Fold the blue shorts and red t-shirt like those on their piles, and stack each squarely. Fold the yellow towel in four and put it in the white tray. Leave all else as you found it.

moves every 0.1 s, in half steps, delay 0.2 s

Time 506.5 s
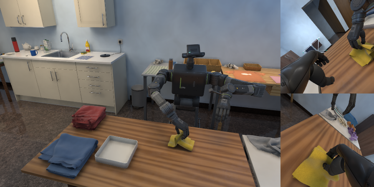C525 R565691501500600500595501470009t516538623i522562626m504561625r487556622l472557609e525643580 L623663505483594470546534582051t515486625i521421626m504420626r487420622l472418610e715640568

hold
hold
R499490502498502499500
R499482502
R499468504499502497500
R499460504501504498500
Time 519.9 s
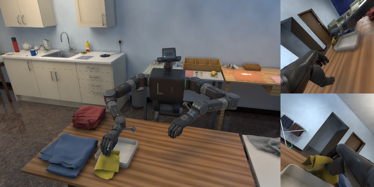C525 R454684454480572434478431431008t509539623i521560626m504563627r487557622l472555609e439654576 L549671477470594484583534544051t515486625i521421626m504420626r487420622l472418610e651644532

R511510537503500499500
R511512537505500497500
R510510535507500498500
R511508533509500497500
R509508532511500497500
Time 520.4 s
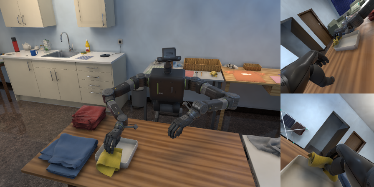C525 R457688463481575436477434429008t509539623i521560626m504563627r487557622l472555609e435654581 L549671477470594484583534544051t515486625i521421626m504420626r487420622l472418610e651644532

R509506530514500496500
R509506530514500496500
R509506526511502497500
R507504519507500498500
R503500509
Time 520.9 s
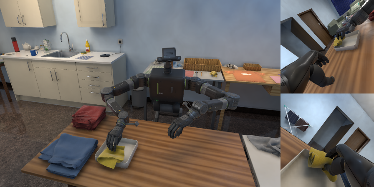C525 R459691471483582445476442422008t509538623i521560625m504562626r488556622l472555609e432652584 L549671477470594484583534544051t515486625i521421626m504420626r487420622l472418610e651644532

Re499492497
hold
hold
hold
R499496502500502500500
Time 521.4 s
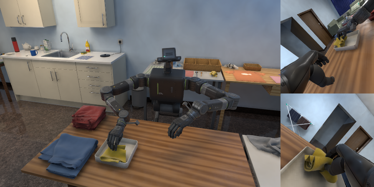C525 R460692473484583446476444421008t509538623i521560625m504562626r488556622l472555609e432651584 L549671477470594484583534544051t515486625i521421626m504420626r487420622l472418610e651644532

R501498504
R504500508503500499500
R504502514505500497500
R504502520507500498500
R507502523507500498500
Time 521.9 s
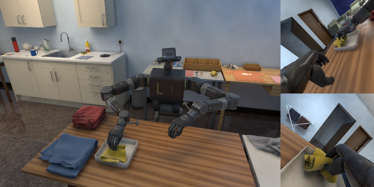C525 R460692473484583447475445420008t509538623i521560625m504562626r488556622l472555609e432650585 L549671477470594484583534544051t515486625i521421626m504420626r487420622l472418610e651644532

R509504524507500498500
R507504523509500497500
R505504523509500497500
R506504521509500497500
R508508521509500499500
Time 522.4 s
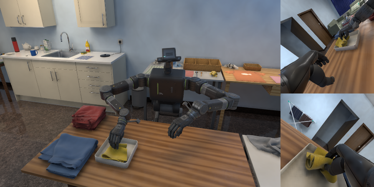C525 R462693479486587453474451417008t509538623i521559625m504562626r488556622l472555609e430649587 L549671477470594484583534544051t515486625i521421626m504420626r487420622l472418610e651644532

R506510521509500499500
R506510521507502498500
R506510521508502496500
R506512521509500497500t508524490
R505510518
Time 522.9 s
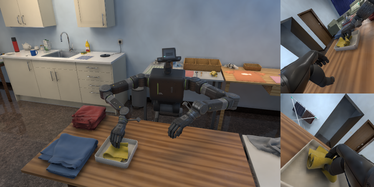C525 R464696484487591459473457414008t509537623i521559625m504562626r488556622l472555609e429649588 L549671477470594484583534544051t515486625i521421626m504420626r487420622l472418610e651644532

R506506514506500500500e500492500
R503504509
R503500505503500499500
hold
hold
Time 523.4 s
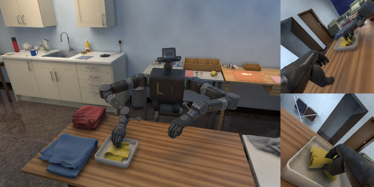C525 R465698487488593464473462412008t509537623i521559625m504561626r488556622l472555609e429648589 L549671477470594484583534544051t515486625i521421626m504420626r487420622l472418610e651644532

hold
Rt508522492i499487496m500491497r500497499l500501500
R499496502t507512496i500493498m500494498r500500499l500503500
R499494502t506498500i500502500m500500499r500507500l500508500
R501492503505500497500t506494501i500505500m500502499r500508500l500509500
R501492503509500497500t506495501r500507500l500508500
R502490501512500495500t504493500i500506499m500505499r500506500l500507500
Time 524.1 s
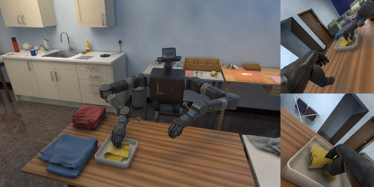C525 R465698488489593465473463411013t511534624i521560626m504562626r487559622l472560609e429648589 L549671477470594484583534544051t515486625i521421626m504420626r487420622l472418610e651644532

R499488502514500496500t503495500i500505500
R499486502514500496500t502492499i500506500m500506500r500506500l500506500
R499484502514500496500t500496500i500503501m500503501r500504500
R502484501514500496500t498496500i500504500m500504501r500505500l500505500
R502480501514500496500t498497500i500504500m500505500r500505500l500505500
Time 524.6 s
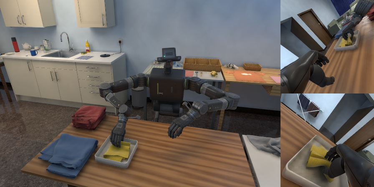C525 R465696488493597475471474408030t517524624i521569625m504568625r487568622l472570609e430644587 L549671477470594484583534544051t515486625i521421626m504420626r487420622l472418610e651644532

R501478503511500497500t499497500i500504500r500505500l500505500
R501472504509500497500t500497500i500504500m500504500r500504500l500504500
R501468504507500498500t500497500i500504500m500503500r500503500l501503500
R501464504t500497500m500503500r500503500l501503500e504476495
R501460504i500502500
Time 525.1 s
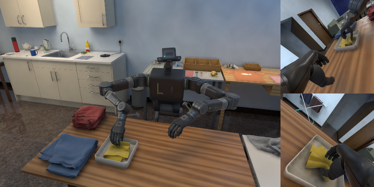C525 R465691489496599485471485406040t515519624i521574626m504574625r487575622l472577609e431640586 L549671477470594484583534544051t515486625i521421626m504420626r487420622l472418610e651644532

R501456504
R500452506t500499500m500501500
R501450509
R503454511
R503466509
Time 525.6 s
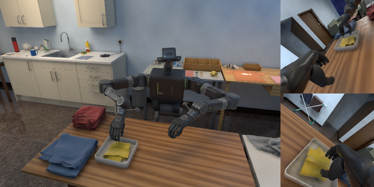C525 R465681489496599486471485406045t515517624i521577625m504577625r487578622l473579609e430635587 L549671477470594484583534544051t515486625i521421626m504420626r487420622l472418610e651644532

hold
hold
hold
hold
R504500493504496499500i500501500l500501500
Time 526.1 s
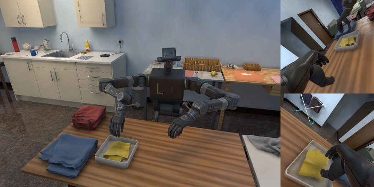C525 R465676491496599486471486405046t515517624i521577625m504577625r487578622l473579609e430633587 L549671477470594484583534544051t515486625i521421626m504420626r487420622l472418610e651644532

R508504482509488499500t500499500i500502500m500501500r500501500l500502500
R513510466513480498500
R516516457515476499500t500498500m500502500r500502500
R517518453517474499500i500501500
R517518453517472499500t500498500i500502500m500502500r500502500l500502500e542502448
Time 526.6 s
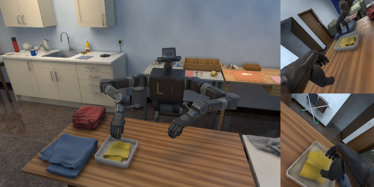C525 R467678485498600494482494402048t515516624i521579625m504578625r487579622l473581609e434633581 L549671477470594484583534544051t515486625i521421626m504420626r487420622l472418610e651644532

R517518453516472497500e546504447
R516518457515474499500i500501500l500501500
R513522464511480499500
R510526474506488500500
R505528485503494499500
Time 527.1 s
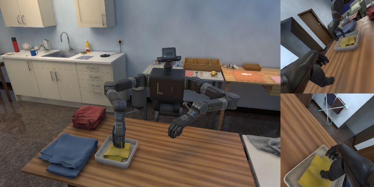C525 R472684474499600509504509400051t515514624i521580625m504580625r487580622l473583609e445635569 L549671477470594484583534544051t515486625i521421626m504420626r487420622l472418610e651644532

R504528493
R503530497
R504530495
R501526496
R501518498
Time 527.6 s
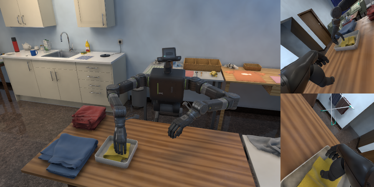C525 R473692471500600510507510401051t515514624i521580625m504580625r487580622l473583609e448640566 L549671477470594484583534544051t515486625i521421626m504420626r487420622l472418610e651644532

R500508500
hold
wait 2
R501502503
R501508503
R499514504
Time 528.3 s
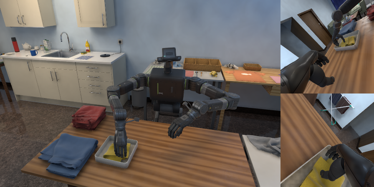C525 R473695470500600510507510401051t515514624i521580625m504580625r487580622l473583609e449641565 L549671477470594484583534544051t515486625i521421626m504420626r487420622l472418610e651644532

R499516504i500499500m500499500
R499518504
R501520503
R501516503
R501512503
